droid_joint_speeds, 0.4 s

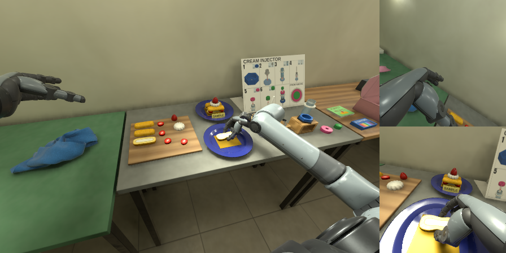R joints -6 62 6 113 61 -59 46, 545 -408 22, 10 44 -89, 94 -34 -7, 16, tips 17 24 124, 25 68 125, 6 44 74, -13 40 66. L joints 48 69 -12 121 -123 70 -75, 572 112 332, 49 -70 -52, -84 -55 -5, 96, tips 17 13 122, 29 -106 123, 6 -107 125, -18 -107 121. Torso joints 588. Base. Head -23 39. Camera 127 -33 504, 71 -31 -63, -40 -92 0

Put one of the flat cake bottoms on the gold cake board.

[-0.02, 0.04, 0.05, 0.05, 0.03, -0.03, 0.03, 0.85, 0.000, 0.000, 0.000, 0.000, 0.000, 0.000, 0.000, 0.000, 0.000, 0.000, 0.000, 0.000, 0.00, 0.01, 0.02, 0.01, 0.01, 0.00, 0.00, 0.00, 0.000, 0.000, 0.000, 0.000, 0.000, 0.000, 0.000, 0.000, 0.000, 0.000, 0.000, 0.000, -0.003, 0.000, 0.000, 0.000, 0.00, 0.00]
